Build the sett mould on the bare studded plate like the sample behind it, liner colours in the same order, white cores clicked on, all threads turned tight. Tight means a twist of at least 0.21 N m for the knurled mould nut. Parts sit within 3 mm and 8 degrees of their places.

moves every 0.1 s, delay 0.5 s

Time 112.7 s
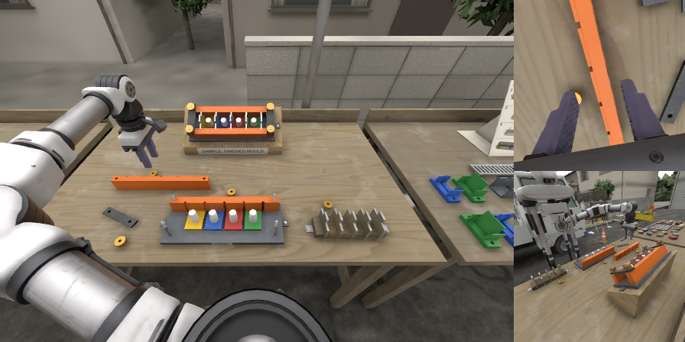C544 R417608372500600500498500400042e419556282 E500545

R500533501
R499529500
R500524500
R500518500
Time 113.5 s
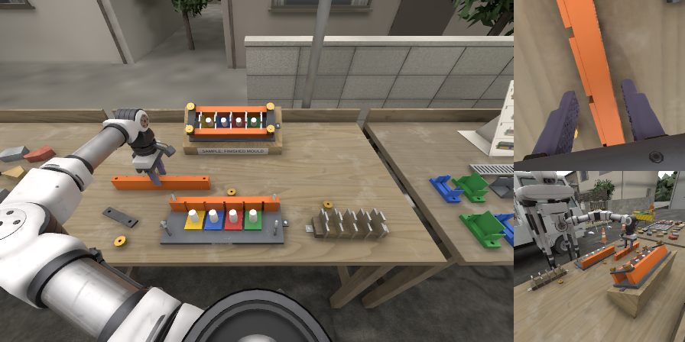C544 R416633373500600500499500400042e417568282 E500545

R500500500500500500473
hold
hold
hold
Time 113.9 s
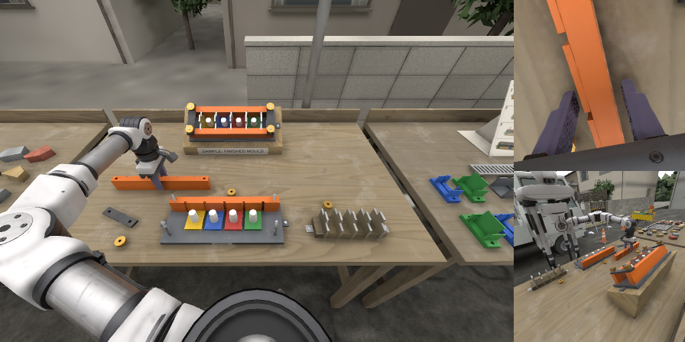C544 R416636373500600500499500400042e417570283 E500545

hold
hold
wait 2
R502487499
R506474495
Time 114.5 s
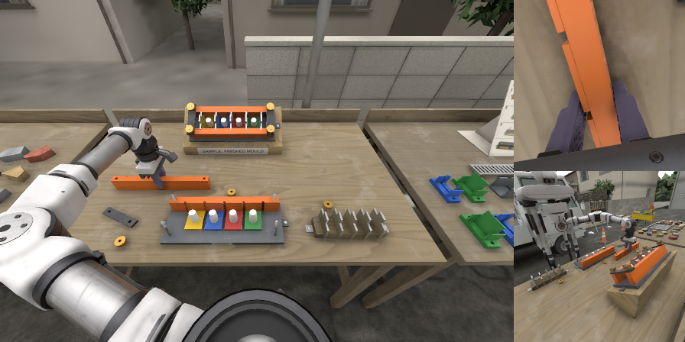C544 R416636373500600500499500400024e417570283 E500545

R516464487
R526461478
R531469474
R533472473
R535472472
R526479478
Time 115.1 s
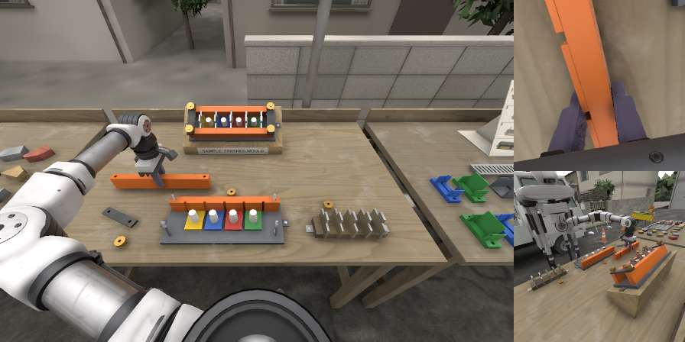C544 R418630371500600500499500400025e416564279 E500545

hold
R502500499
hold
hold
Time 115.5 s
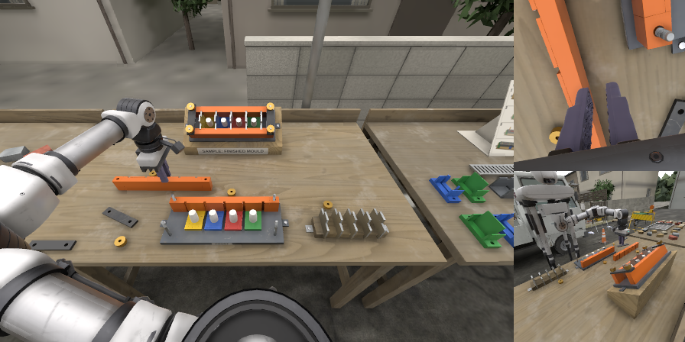C544 R431616360499600500498500400015e415555269 E500545

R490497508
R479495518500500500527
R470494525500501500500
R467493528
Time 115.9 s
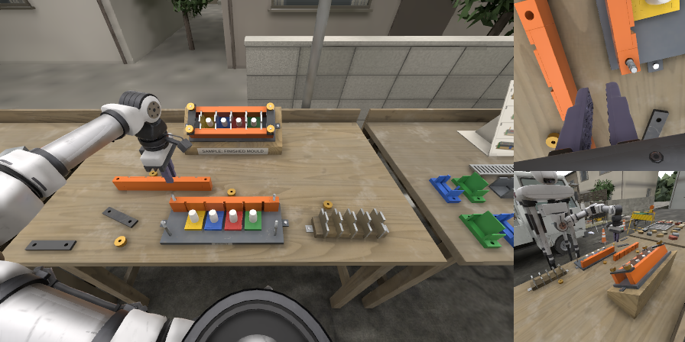C544 R436612356500600500499500400015e415554268 E500545

R470493526
R476495520
R486497511
hold
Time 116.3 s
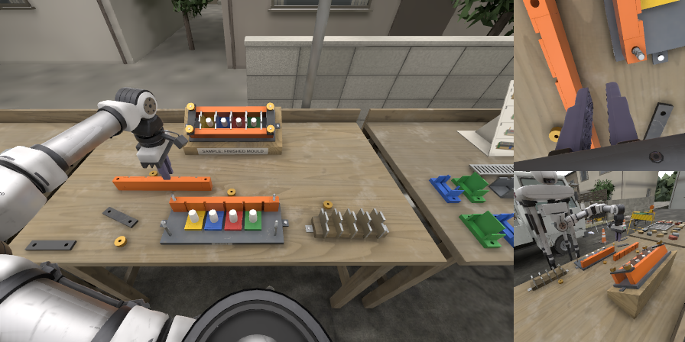C544 R430611361500600500498500400015e416555273 E500545

hold
hold
hold
hold
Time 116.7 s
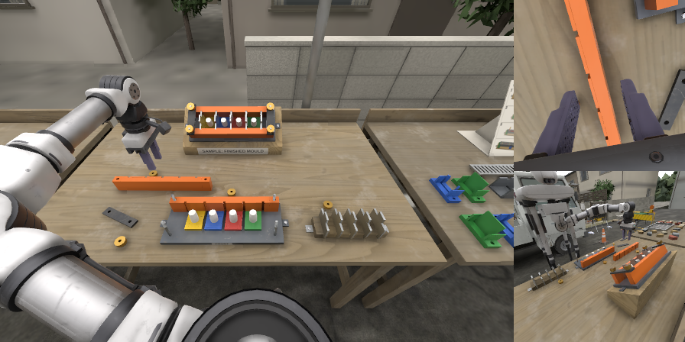C544 R419608371500600500498500400042e419556281 E500545

R499511501
R499523501
R499531501
R499534501
R499535501
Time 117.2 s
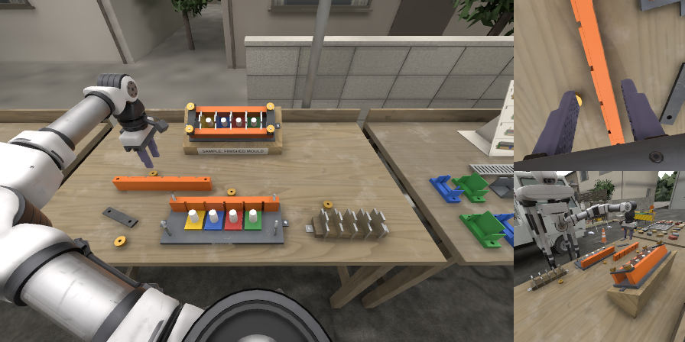C544 R418608372500600500498500400042e419556281 E500545

R499533501
R499529500
R501524500
R500519500
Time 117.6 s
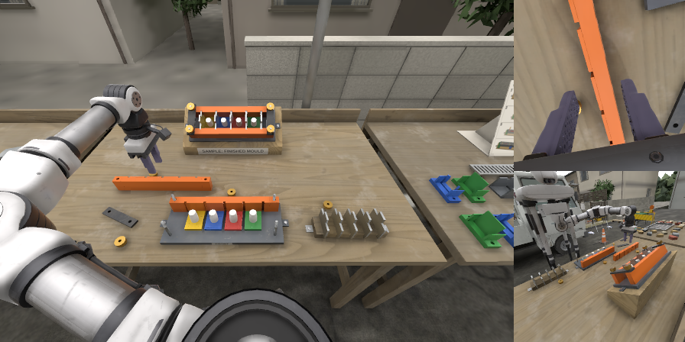C544 R418618372500600500498500400042e417561281 E500545

R500514501
R500507500
hold
hold
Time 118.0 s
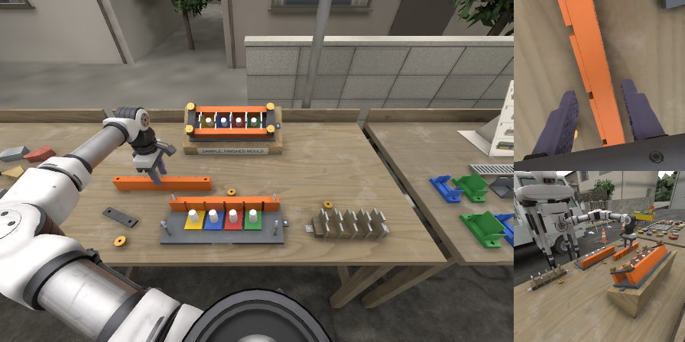C544 R417632372500600500498500400042e417568282 E500545

R500500500500500500473
R500500500
hold
hold
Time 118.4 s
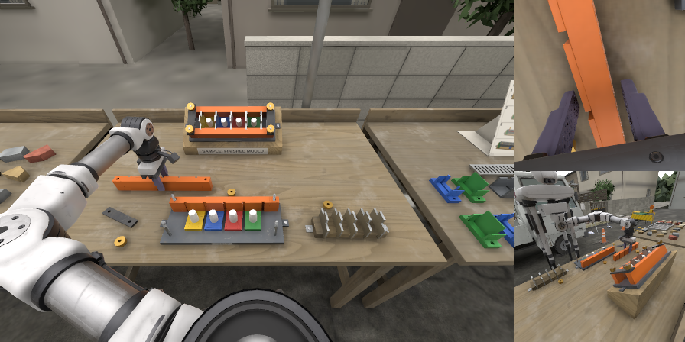C544 R417637373500600500498500400042e416570282 E500545

hold
hold
hold
hold
R502487499
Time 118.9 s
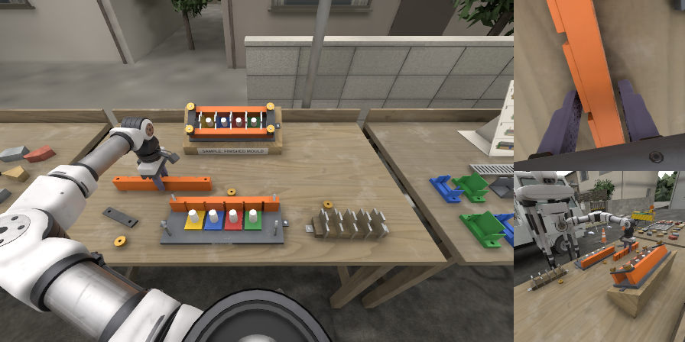C544 R417637372500600500498500400024e416570282 E500545

R505474496
R514464488
R525459480
R530460475
R532462474
R533466472500500499500
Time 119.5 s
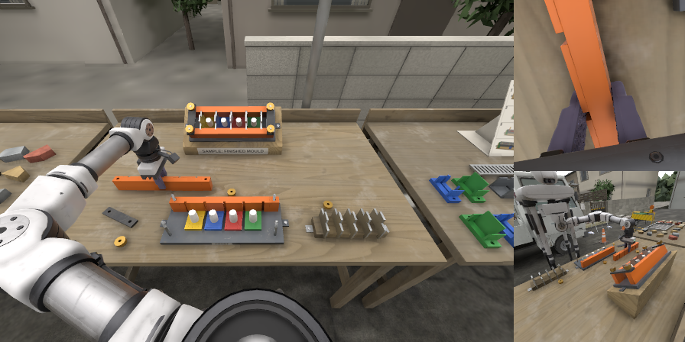C544 R418634372500600500498500400024e417567280 E500545

R535470471
R538480469
R540489467500500500500
R541494466
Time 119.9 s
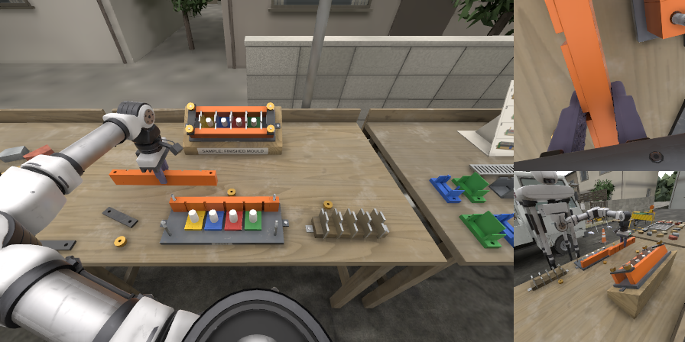C544 R428619363499600500498500400024e415557272 E500545

R542494466
R542495466
R541495466
R539495468e498502492
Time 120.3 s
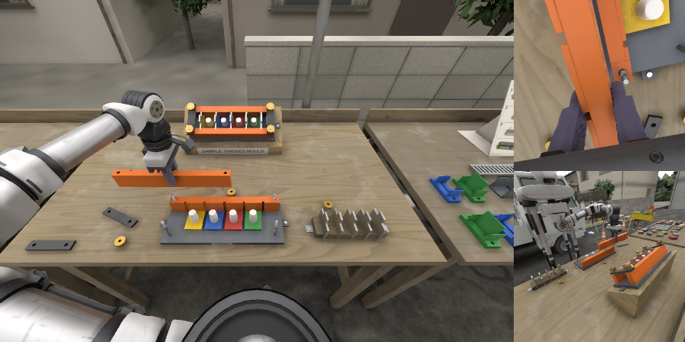C544 R444610350500600500498500400024e415551262 E500545

R535497471e496512499
R526504479500500499500
R516509487
R508506494
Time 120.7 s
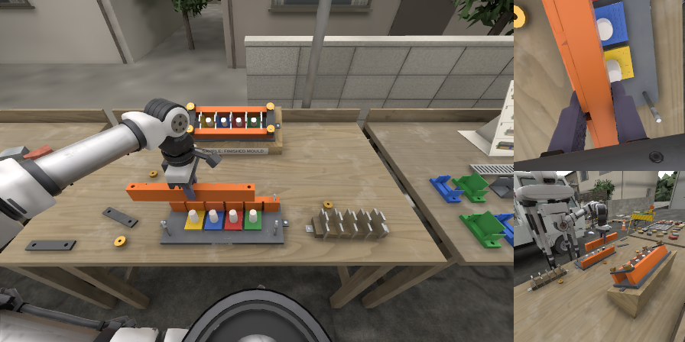C544 R462609335500600500498500400024e415547256 E500545

hold
hold
R500497500
hold
